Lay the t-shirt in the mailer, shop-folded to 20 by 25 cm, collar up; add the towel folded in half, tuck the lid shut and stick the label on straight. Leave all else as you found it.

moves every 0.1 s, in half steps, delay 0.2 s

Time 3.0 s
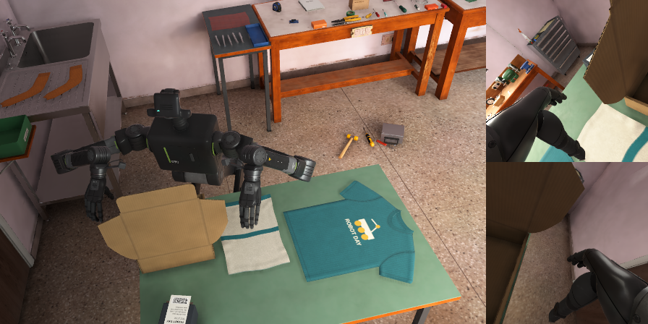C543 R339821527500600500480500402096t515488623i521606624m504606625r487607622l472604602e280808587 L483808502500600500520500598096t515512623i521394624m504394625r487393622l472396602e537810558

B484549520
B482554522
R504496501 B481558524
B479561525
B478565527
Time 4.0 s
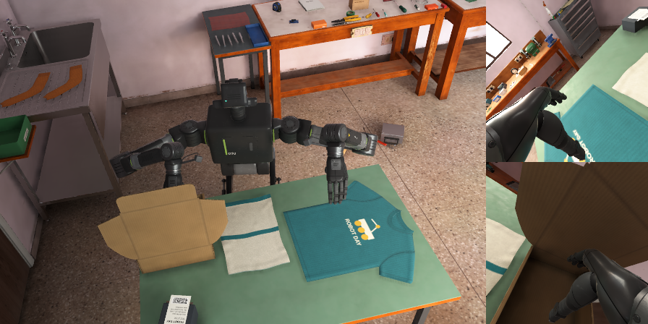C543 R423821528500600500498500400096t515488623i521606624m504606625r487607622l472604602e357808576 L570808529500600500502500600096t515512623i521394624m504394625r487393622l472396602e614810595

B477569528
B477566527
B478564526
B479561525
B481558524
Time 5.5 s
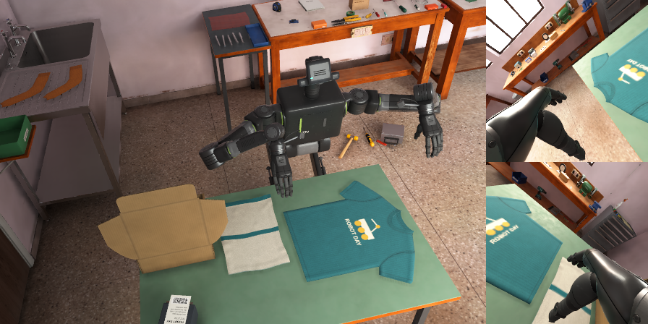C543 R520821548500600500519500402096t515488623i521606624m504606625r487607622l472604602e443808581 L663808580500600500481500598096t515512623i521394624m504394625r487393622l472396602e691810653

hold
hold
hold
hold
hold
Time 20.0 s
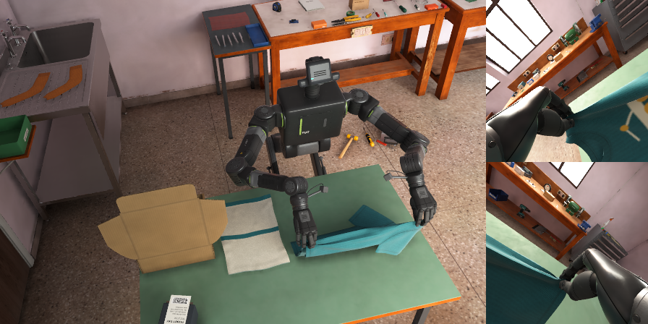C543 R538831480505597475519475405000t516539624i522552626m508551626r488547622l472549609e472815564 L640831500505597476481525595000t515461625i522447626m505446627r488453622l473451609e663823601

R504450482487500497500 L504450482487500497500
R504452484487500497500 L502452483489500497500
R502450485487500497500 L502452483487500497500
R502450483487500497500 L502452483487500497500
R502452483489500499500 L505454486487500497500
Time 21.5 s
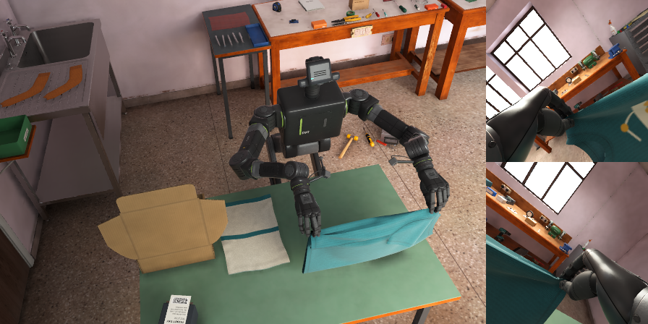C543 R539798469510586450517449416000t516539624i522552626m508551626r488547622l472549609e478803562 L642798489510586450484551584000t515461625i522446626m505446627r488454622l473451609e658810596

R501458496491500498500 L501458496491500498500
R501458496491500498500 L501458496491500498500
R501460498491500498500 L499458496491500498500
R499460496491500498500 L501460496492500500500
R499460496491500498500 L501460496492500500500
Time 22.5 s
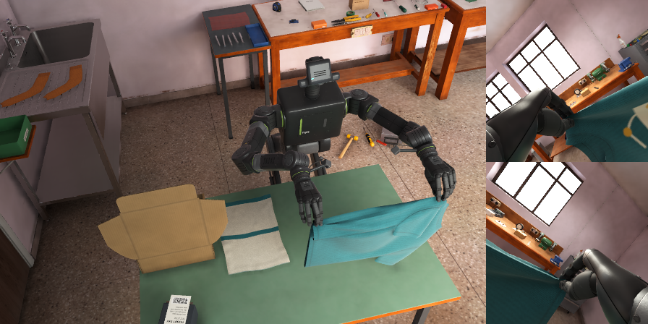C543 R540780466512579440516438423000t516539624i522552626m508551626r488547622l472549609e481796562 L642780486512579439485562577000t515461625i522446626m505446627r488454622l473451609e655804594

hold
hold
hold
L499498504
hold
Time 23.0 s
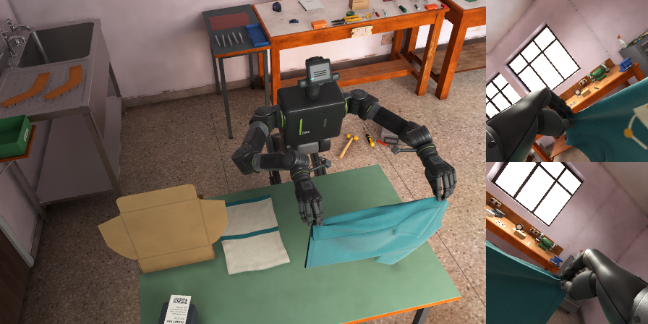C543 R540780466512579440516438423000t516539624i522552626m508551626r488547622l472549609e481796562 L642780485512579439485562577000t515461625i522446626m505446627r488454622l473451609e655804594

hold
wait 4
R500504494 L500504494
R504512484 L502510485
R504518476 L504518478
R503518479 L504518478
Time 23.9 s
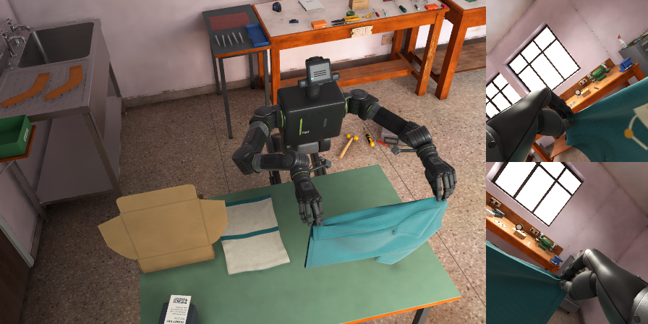C543 R540781465512579440516438423000t516539624i522552626m508551626r488547622l472549609e481796562 L642781485512579439485562577000t515461625i522446626m505446627r488454622l473451609e655804594

R501520489 L501520489
R501522504 L499520502
R498522509 L499524511
R497524513e492526500 L499526513
R495528520 L497528519502500499500
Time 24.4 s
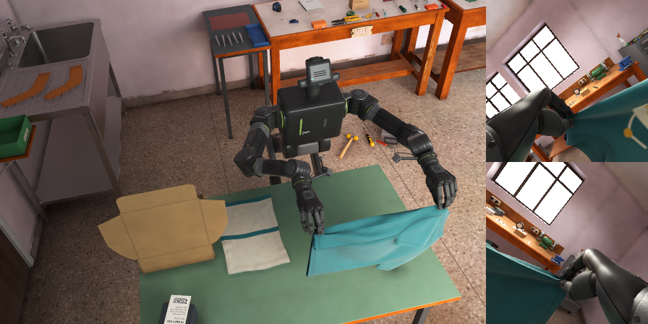C543 R541787461512579440516438423000t516539624i522552626m508551626r488547622l472549609e482799561 L643787482512579439485562577000t515461625i522446626m505446627r488454622l473451609e654807593

R493530529502500499500 L495530528
R492530533504500501500 L493532535504500501500e526522520
R493532537504500501500 L493530537
R495532536504500501500 L493532537504500501500
R493532535504500501500 L493532535504500501500
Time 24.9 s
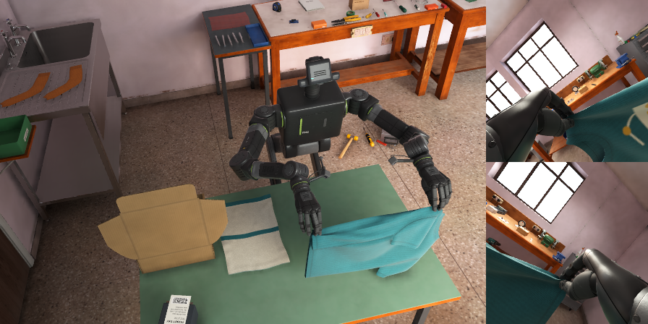C543 R540795468512580441516440422000t516539624i522552626m508551626r488547622l472549609e476806563 L642795488512580441485560578000t515461625i522446626m505446627r488454622l473451609e660813597

R493532535504500501500 L493532535504500501500
R493532535504500501500 L495530535504500501500
R493532537504500501500 L495532535504500501500
R493530535504500501500 L493530535504500501500
R493534535504500501500 L493532537504500501500
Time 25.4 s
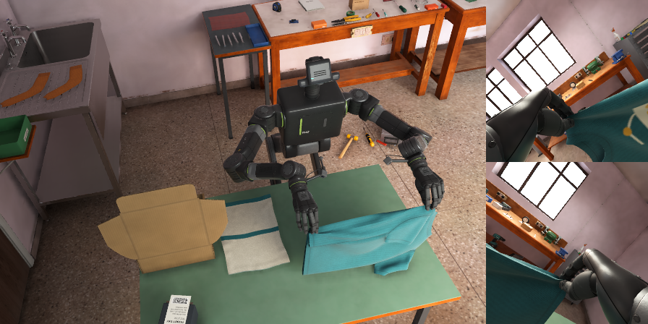C543 R538803475511582443516442420000t516539624i522552626m508551626r488547622l472549609e470810565 L641803495512582443484558580000t515461625i522446626m505446627r488454622l473451609e664818601

R495532535504500501500 L493530535504500501500
R493532535504500501500 L495532535504500501500
R493530535504500501500 L493532535504500501500
R493532535504500501500 L493532535504500501500
R493532537504500501500 L493532535504500501500
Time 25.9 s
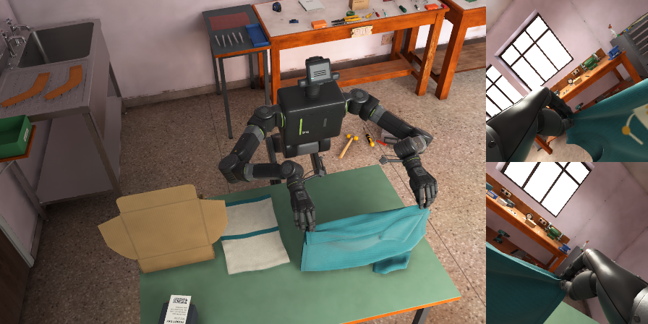C543 R537811484511583446516445418000t516539624i522552626m508551626r488547622l472549609e464814568 L639811504511584446484555582000t515461625i522446626m505446627r488454622l473451609e668823607

R493532535504500501500 L493532535504500501500
R493532537504500501500 L493532537504500501500
R493530535504500501500 L493530535505500503500
R493532535506500500500 L495532535505500503500
R495530535506498500500 L495530535506500500500e514508523
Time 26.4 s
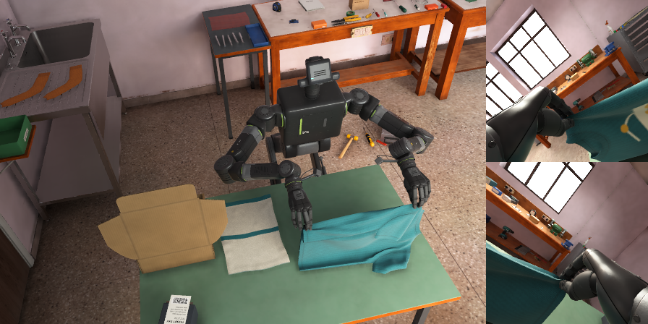C543 R535821493510586449516448416000t516539624i522552626m508551626r488547622l472549609e458818572 L637821513510586449483552584000t515461625i522446626m505446627r488454622l473451609e672829613

R493532535505500503500 L493532537506500500500e514506523
R493530535505500503500 L493530537504500501500
R493532537504500501500 L493532535504500501500
R493532537506500500500 L495530535506500500500
R493532535506500500500 L493530535506500500500
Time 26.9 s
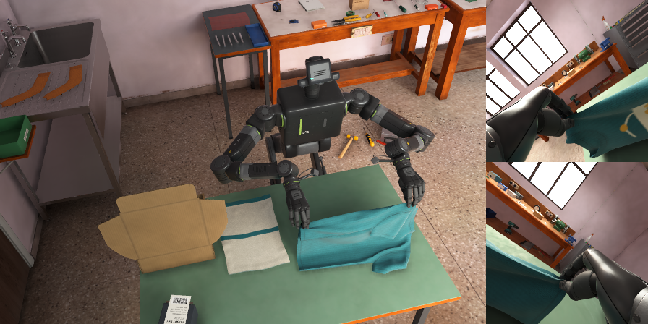C543 R533829502509588453517452414000t516539624i522552626m508551626r488547622l472549609e454821575 L636829522509588453483548586000t515461625i522446626m505446627r488454622l473451609e676832620

R493530535506500500500 L493532535504500501500
R495530535504500501500 L493532535504500501500
R495532535505500503500 L493532535507500502500
R493532535505500503500 L493532535507500502500
R493532535506500500500 L493532535
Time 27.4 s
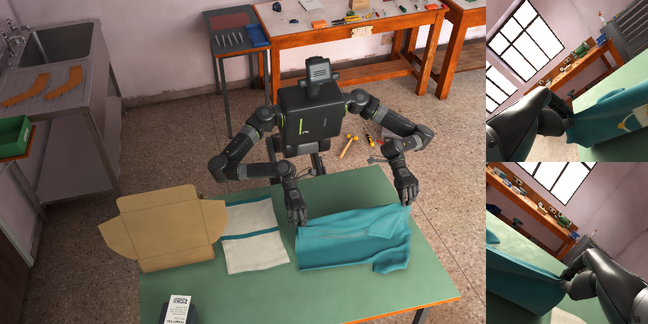C543 R532838510509590457517456412000t516539624i522552626m508551626r488547622l472549609e450824579 L634838530509590457482544588000t515461625i522446626m505446627r488454622l473451609e678835625

R493532535506500500500 L493532535504500501500
R493530535 L493530537506500500500
R493530537504500501500 L493530535506500500500
R493532535505500503500 L495532535506500500500
R493532535507500502500 L495532535504500501500
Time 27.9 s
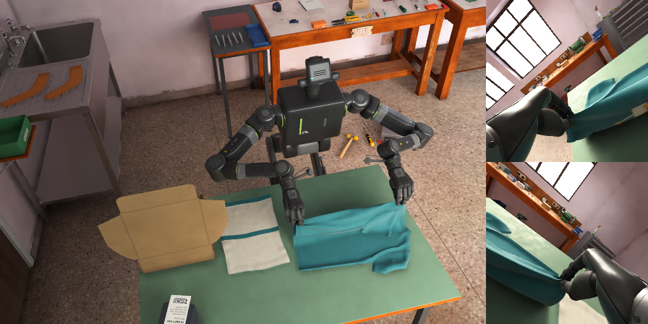C543 R530845518508591460518459410000t516539624i522552626m508551626r488547622l472549609e447826582 L633845538508592461482540590000t515461625i522446626m505446627r488454622l473451609e679837630

R494528533506500500500 L495528535504500501500e511500524
R494526533506500500500 L492526533507500502500
R494524533504500501500 L494524531
R494524531504500501500 L494524531506500500500
R494524533504500501500 L494524533504500501500
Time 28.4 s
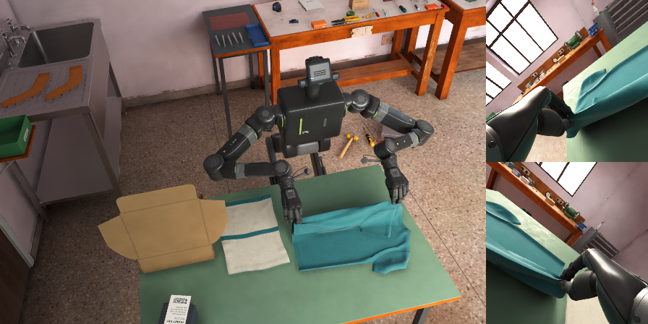C543 R529853526507593465518464408000t516539624i522552626m508551626r488547622l472549609e444828585 L631853546507593465482536592000t515461625i522446626m505446627r488454622l473451609e681838636

R494524531504500501500 L494522531504500501500
R494526533507500502500 L494526533504500501500
R494524531 L494524531506500500500
R494524533504500501500 L494524531506500500500
R492524533504500501500 L494524531505500503500
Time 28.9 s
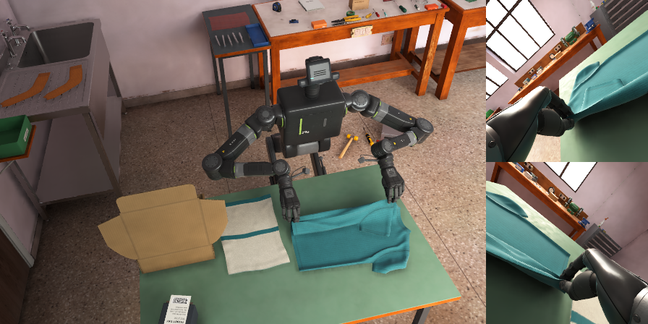C543 R527861534506595469518469407000t516539624i522552626m508551626r488547622l472549609e442830588 L630861555507595469481532593000t515461625i522446626m505446627r488454622l473451609e683839642

R494524531506500500500 L494526533505500503500
R494524531506500500500 L494524533504502501500
R495518528504500501500 L495518528504500501500
R495512526502500501500 L495512526504500501500
R496508524502500501500 L496508524504500501500
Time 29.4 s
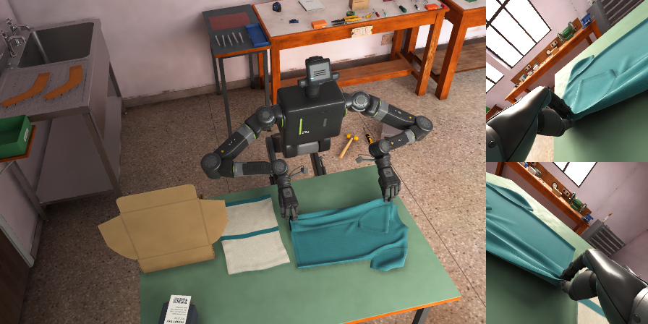C543 R526867541506596473518472406000t516539624i522552626m508551626r488547622l472549609e440831591 L629866562505596473481528594000t515461625i522446626m505446627r488454622l473451609e683840646

R496508522504500501500 L496508522
R498506515 L497504513502500499500
hold
L501498502
hold
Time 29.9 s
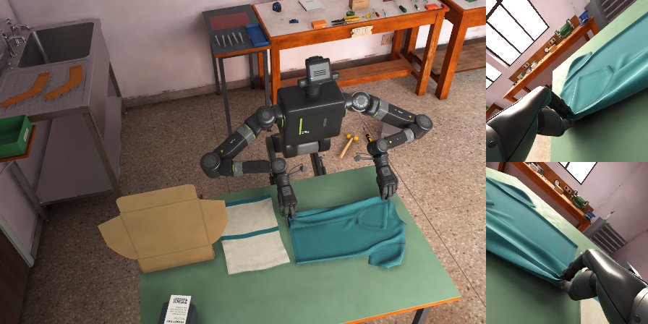C543 R525869546505597475519475405000t517539624i522552626m508551626r488547622l472549609e439832593 L628869566505597475481526595000t515461625i522446626m505446627r488454622l473451609e684840649

hold
hold
hold
L499500498
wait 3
R498502509 L498502509
R496504518502500499500 L496506518502500501500
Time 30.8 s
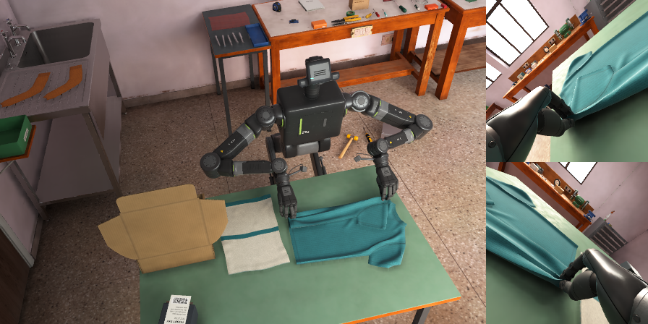C543 R525869546505597475519475405000t516539624i522552626m508551626r488547622l472549609e439832593 L628869566505597475481525595000t515461625i522446626m505446627r488454622l473451609e684840649

R496504516
L498500509
hold
hold
hold
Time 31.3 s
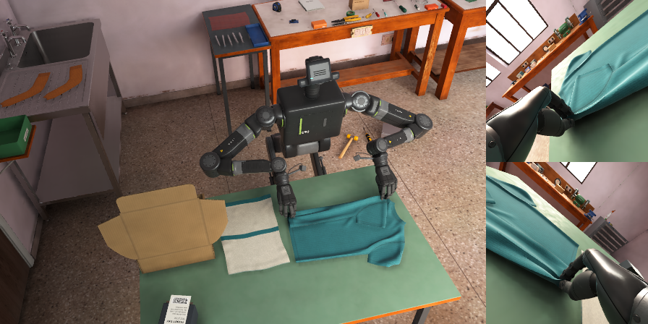C543 R525870548505597476519476405000t517539624i522552626m508551626r488547622l472549609e439832593 L627870568505597476481524595000t515461625i522446626m505446627r488454622l473451609e684840650

R500498506505500503500 L500498506506500500500
R499498513511500503500 L497498513511500501500
R498498515513500503500 L496498516513500503500
R496500516515500502500 L496498516513500503500
R496500516513500503500 L498498515515500502500e504488491
R497498513513500503500 L496498516515500502500
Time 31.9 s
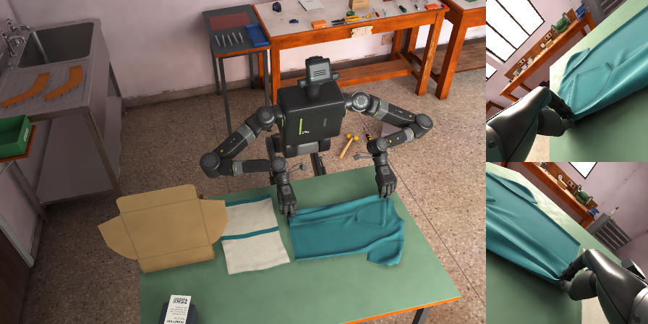C543 R525870550504598482519481404000t517539624i522552626m508551626r488547622l472549609e439831593 L627870570504598482481519596000t515461625i522446626m505446627r488454622l473451609e684839649

R498498515513500503500 L498500515515500502500
R498500515516500504500 L496500516514500505500
R498500515516500504500 L498498515513500503500
R497498513513500503500 L498498515513500503500
R498498509509500502500
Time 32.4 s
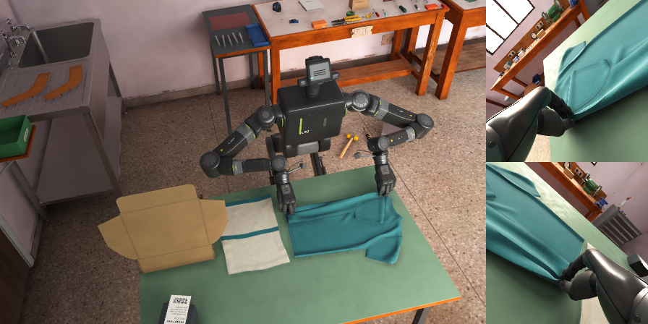C543 R524870554501600495519495402000t517539624i522552626m508551626r488547622l472549609e440829591 L626870575501600495480505598000t515461625i522446626m505447627r488454622l473451609e685837647

hold
L499498502
hold
hold
hold
hold
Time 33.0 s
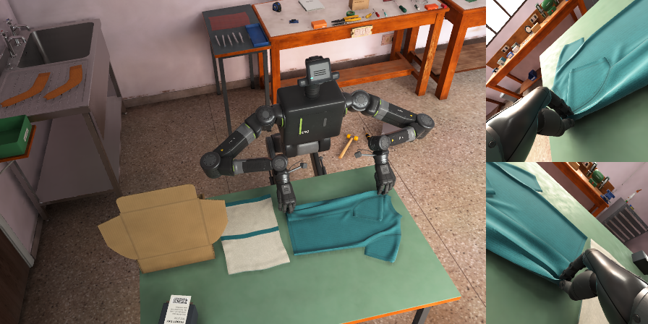C543 R524870556500600500519500402000t517539624i522551626m508551626r488547622l472549609e440829590 L626870577500600500481500598000t515461625i522446626m505447627r488454622l473451609e685837646

R500500500
hold
hold
R499500502
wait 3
Rt504535481i497479490m497491494r500503500l499503500 Lt505462479i497521490m500512493r500497500l499497500
Rt501514493i499499499m497503498r499511501l498511502 Lt502484492i499504497m499498497r499489501l497487502
Rt499488500i499517500m497519500r499521501l498524501 Lt500513499i499484499m500482499r499471502l499475501
Rt499477501i499522500m498520501r500523500l501525500 Lt500524500i499479499m501478499r499471501l501475499
Rt499472501i499521499m499516500 Lt500528501i499477499m501481500r501482499
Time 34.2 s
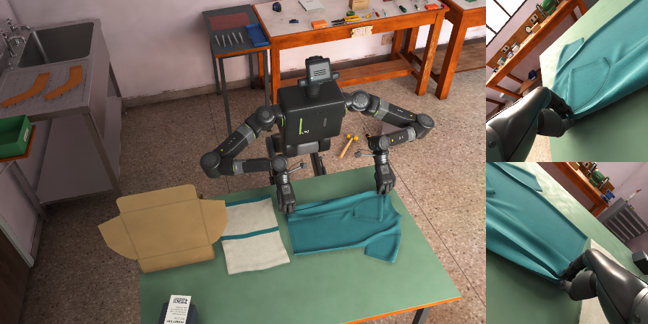C543 R524871556500600500519500402000t516541623i521554627m506554625r487554623l471556611e440829591 L626870577500600500481500598001t515460624i522444626m503443625r487446623l470443611e685837646

Rt499485501m499511500r501510499l502508499 Lt500515500i499488500m500491500r501494498l501492499
Rt500496500i500505499r500506499l501504499 Lt500504500i500497500m500498500
Ri501501500 Lt500499500r500500499
Rm500501500
Lt500499500
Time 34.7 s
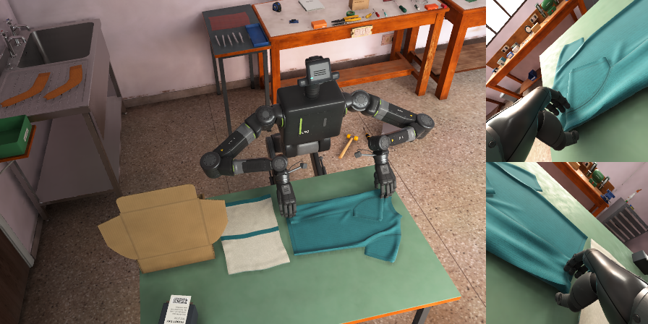C543 R523871556500600500519500402046t515516624i521577625m504577625r487577621l473579609e440829591 L626870577500600500481500598046t515484624i521423625m504423625r487423622l472421609e685837646

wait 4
R500496500 L500496500
R500492500 L500492500
R500488500 L500490500
R501488502 L501488502
R501488502 L501488502
R501488502 L501488502
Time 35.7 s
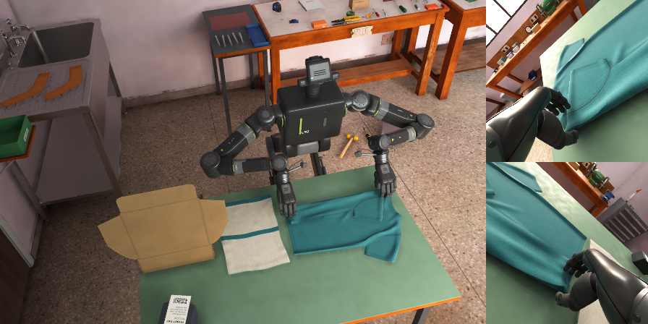C543 R523869556500600500519500402045t515517624i521577626m504577625r487577621l473580609e440829590 L626869576500600500480500598046t515484624i521423625m504423625r487423621l472421609e685837646

R500482500 L499482498
R499470496 L499470496
R500462494 L500460492
R500458494 L502458491
R500458494 L502458491
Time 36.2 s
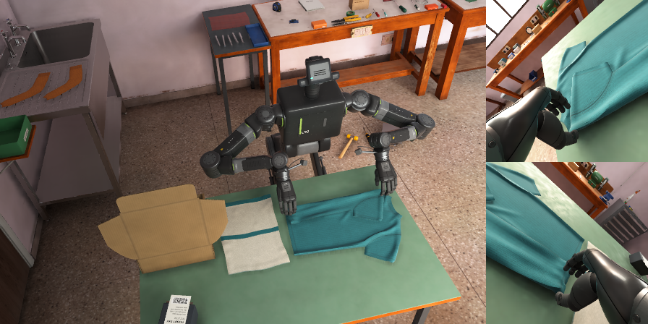C543 R524864555500600500519500402045t515517624i521577626m504577625r487577621l473580609e440827589 L626863576500600500481500598046t515484624i521423625m504423625r487423621l472421609e685835643

R500456494 L502458491
R502458493 L502456491
R502458493 L502458491
R500466494 L501466496
R499480498 L499480498
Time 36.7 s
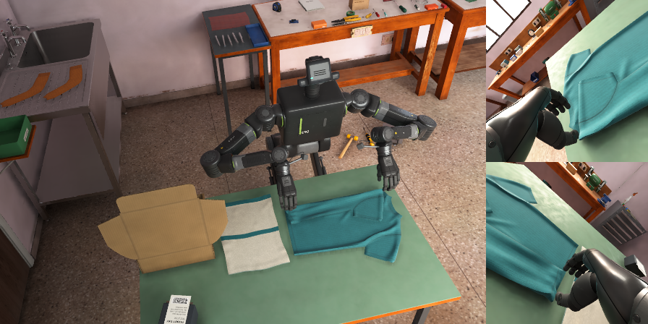C543 R524854553500600500519500402045t515517624i521577626m504577625r487577621l473580609e442823586 L626853573500600500481500598046t515484624i521423625m504423625r487423621l472421609e684833638

hold
hold
hold
R503500481t500505500i500495500m500495500r500495500l500495500 L498500469
R503500458 L496502437
R505502441t500501500i500499500m501500500l500495500 L492502417
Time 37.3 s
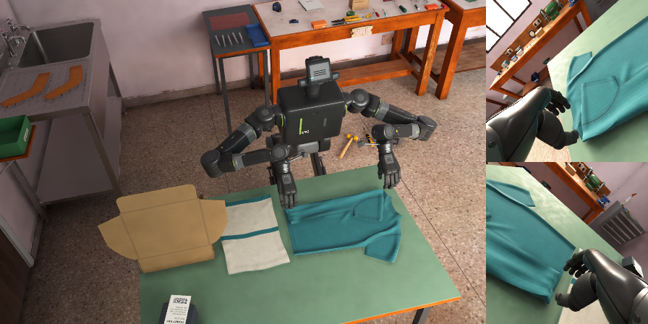C543 R524851552500600500519500402045t515517624i521577626m504577625r487577621l473580609e442822585 L626851572500600500481500598046t515484624i521423625m504423625r487423621l472421609e684832636

R505502441t500509498i499495499m500498499r500498500l500498500 L492500417500502500500e473504445
R506500445498502499500t500502500i500499500m500498500 L493500419
R504498447t500505499i500496499 L495498421
R504500445t501511498i500493499m500496500 L493500421
R506500445t500498500i500501500m500499500 L493500419
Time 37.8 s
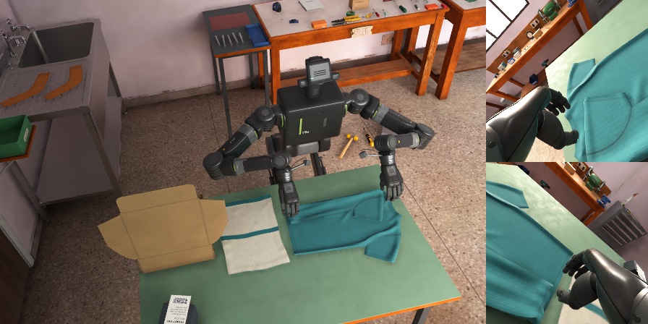C543 R525852540500600501519501402032t515525624i521570625m504572625r487572621l473574609e446823582 L625852554500600501481499598046t515484624i521423625m504423625r487423621l472421609e677834624

R505500443m500501500 L493500419
R506502445500502500500t499492502 L495500419498502501500
R505510449 L495508427
R506516453 L494516433
R506520455498500501500 L496520437
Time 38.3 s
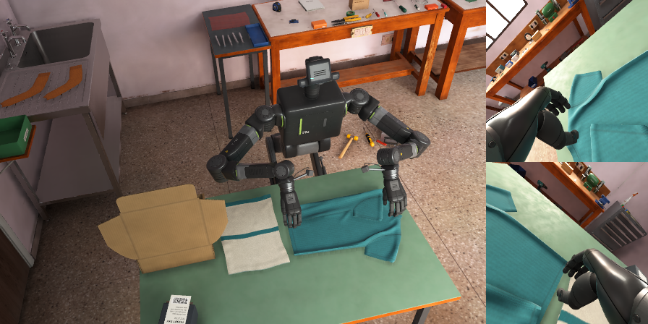C543 R526853525500600500518500402033t515523624i521571625m504571625r487572621l473574609e450824578 L623853534500600501482499598046t515484624i521423625m504423625r487423621l472421609e668834611

R506520455 L496522439
R505520455 L496522439
R505520455 L494522438e465492468
R505522457 L496520437
R507522457 L496520439
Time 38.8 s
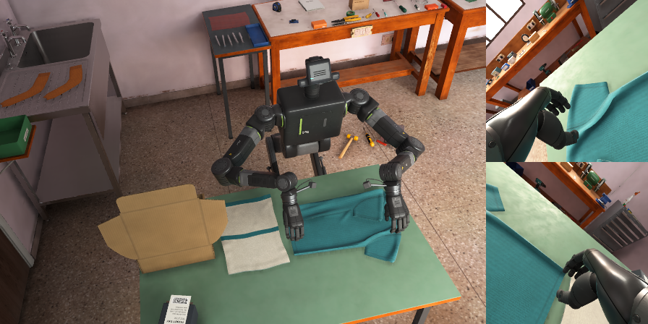C543 R528858513500600501518501402035t515522625i521571625m504572625r487572621l473574609e455826575 L622858517500600501483499598046t515484624i521423625m504423625r487423621l472421609e660835603

R506522455 L496520439
R507518457 L495520441
R503510472 L496512464
R502502491 L498502486
hold
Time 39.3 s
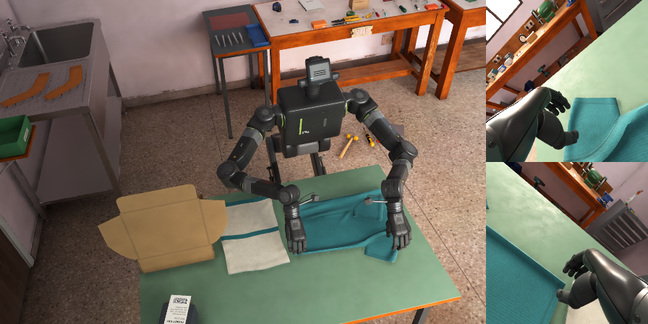C543 R529864501500600501518501402035t515522625i521571625m504572625r487572621l473574609e462828572 L620864500500600501483499598046t515484624i521423625m504423625r487423621l472421609e648832594

L501496504
hold
hold
R502510499 L501512502
R502522501 L501524502
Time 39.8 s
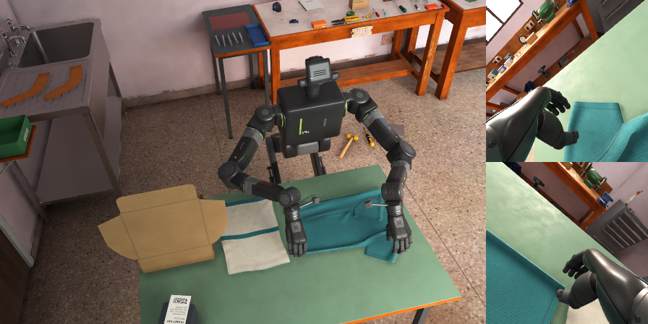C543 R529864500500600500518500402035t515522625i521571625m504572625r487572621l473574609e462828572 L620864499500600500482500598046t515484624i521423625m504423625r487423621l472421609e648832594

R504530501 L501532502
R504528499 L501528502
R502520499 L501522504499498498500
R501512502 L501514504
R501504502 L501506502
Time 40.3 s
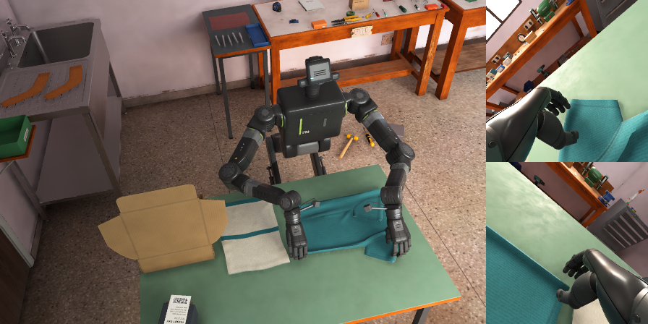C543 R530871499500600500518500402035t515522625i521571625m504572625r487572621l473574609e463830572 L620871499500600500482500598046t515484624i521423625m504423625r487423621l472421609e647835595

R501504502 L501504502
R501504502 L501506502
R501506502 L501506502
L501504502
hold
